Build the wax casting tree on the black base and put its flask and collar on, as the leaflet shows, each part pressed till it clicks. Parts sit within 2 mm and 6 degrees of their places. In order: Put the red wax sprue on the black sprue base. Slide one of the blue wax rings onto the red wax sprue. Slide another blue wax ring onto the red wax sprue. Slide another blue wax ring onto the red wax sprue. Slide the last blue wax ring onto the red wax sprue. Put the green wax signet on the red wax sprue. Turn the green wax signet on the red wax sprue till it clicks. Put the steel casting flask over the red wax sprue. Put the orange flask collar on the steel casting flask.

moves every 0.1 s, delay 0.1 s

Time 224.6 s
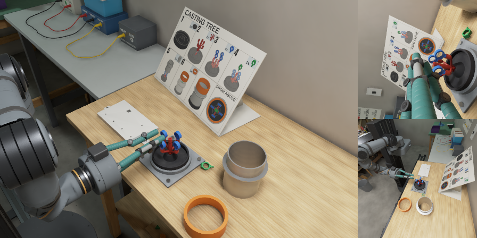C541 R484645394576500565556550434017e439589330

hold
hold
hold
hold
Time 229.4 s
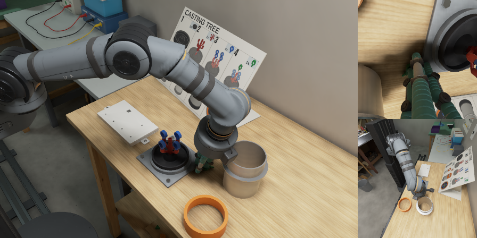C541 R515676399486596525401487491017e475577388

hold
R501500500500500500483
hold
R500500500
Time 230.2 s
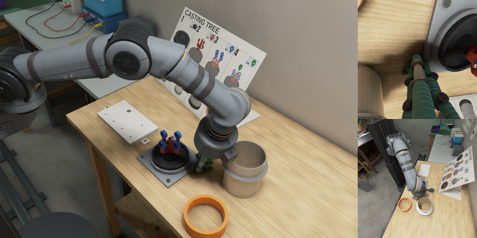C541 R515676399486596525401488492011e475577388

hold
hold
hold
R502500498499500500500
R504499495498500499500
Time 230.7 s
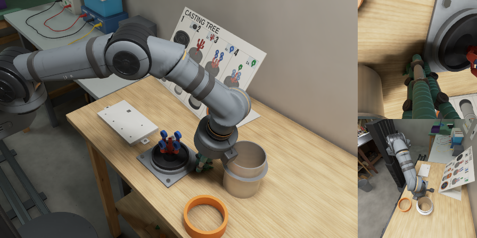C541 R516676399486596525401488492010e475577388

R505500493495500497500
R505500492492499495500
R503500494491499495500
R503501497493500496510
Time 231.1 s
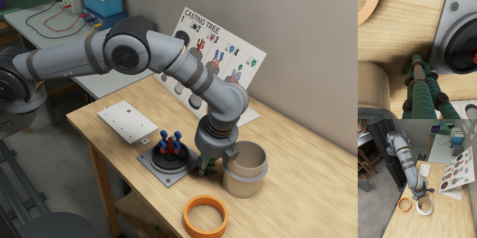C541 R518676396491598517401492492010e474575389

R502501499496500498507
hold
R500500500
hold
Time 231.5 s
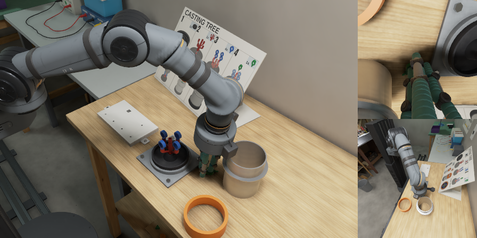C541 R518676396493599512400494492017e473572391

hold
R500501500495503498500
R500503499490506495500
R499503501491505495500
R499503501494503497500
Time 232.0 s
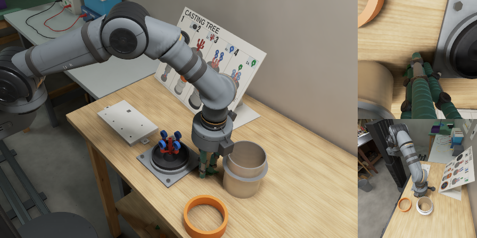C541 R518677396498600504400498498017e473569394

R500502500497502499500
hold
hold
R500501500500500500483
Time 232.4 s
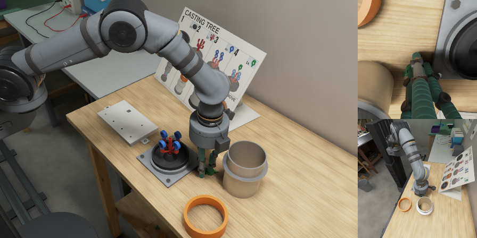C541 R518677396500600500400500500017e472567397

hold
hold
hold
hold
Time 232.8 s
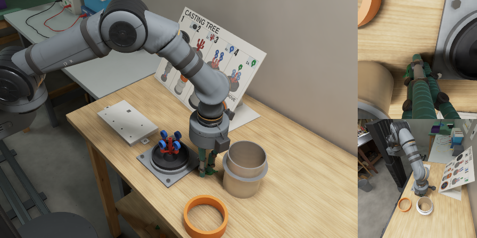C541 R518678396500600500400500500011e472567397

hold
hold
hold
R500483500
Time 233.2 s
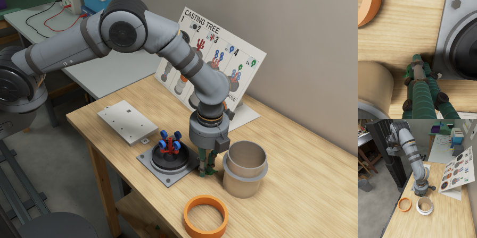C541 R518678396500600500400500500010e472567397

R500466500
R500459500
R499460500
R501461500
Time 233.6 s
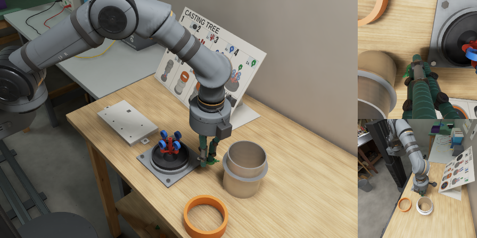C541 R518664396501600500400501501010e468560397

R501461500
R500460500
R500463500
R500477500
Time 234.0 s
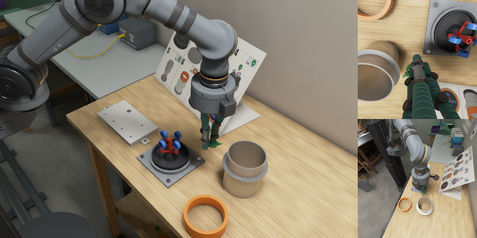C541 R518649396501600500400501500010e463553397

hold
hold
hold
hold
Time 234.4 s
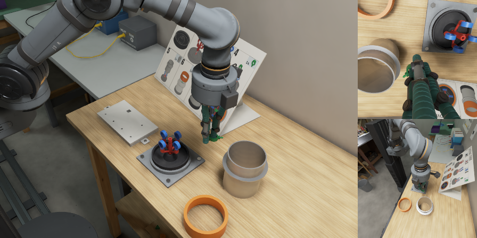C541 R518643396500600500400500501010e462551398

hold
B500503500
B500513500
B500527500
B500540500
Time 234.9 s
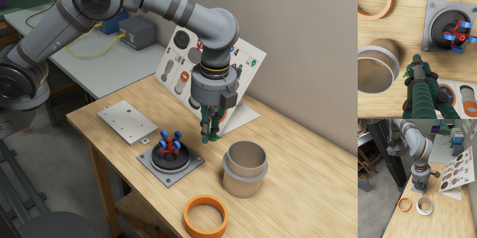C541 R517643397500600500400500501010e461551399

B499550499
B499558499
B500561499
R500499501 B500561500
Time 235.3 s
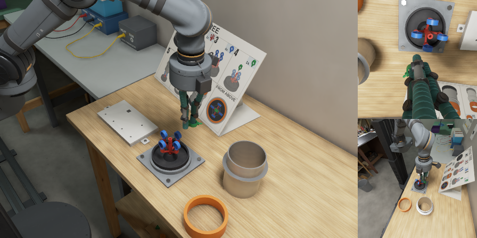C541 R505643410500600500400500501010e447551414

B499558500
B499551499
B500541499
B500530500
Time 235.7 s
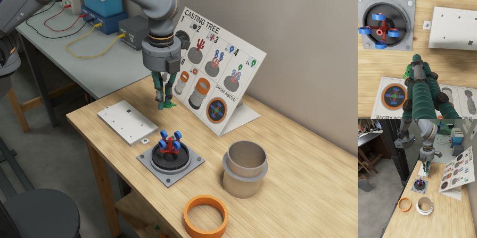C541 R487642430500600500400500501010e430551433

B500517500
hold
hold
hold
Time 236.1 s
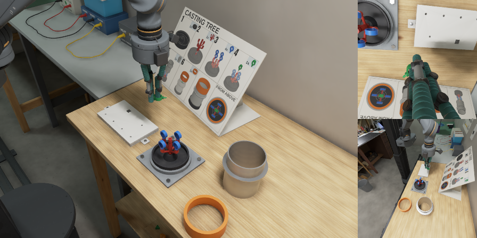C541 R480642438501600499400501501010e424551440

hold
hold
hold
hold
